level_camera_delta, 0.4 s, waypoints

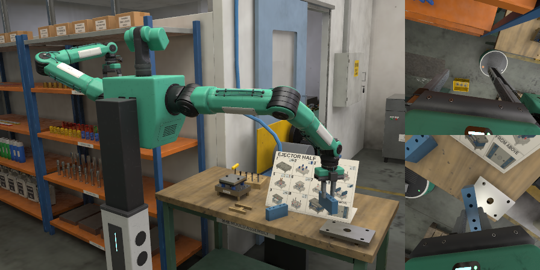R 515 587 1390, 0 100 1, 99 0 13, 28. L -533 130 2056, 0 100 0, 82 0 -58, 110. Base. Camera 773, -1 22 98, 100 4 0

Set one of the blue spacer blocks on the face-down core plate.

R406499613501517501472 L499500500500500500500 B500500500
